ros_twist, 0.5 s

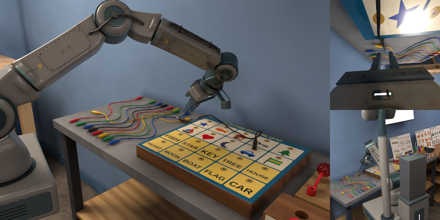R 656 10 882, -14 62 -77, -97 -23 -1, 22. Base. Camera 96 -759 1222, 48 81 -34, 86 -51 0

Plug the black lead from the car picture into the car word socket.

twist: {linear: {x: -0.010, y: 0.040, z: -0.054}, angular: {x: 0.00, y: 0.00, z: 0.08}}
gripper: {position: 0.019}
cmd_vel: {linear: {x: 0.000, y: 0.000}, angular: {z: 0.000}}
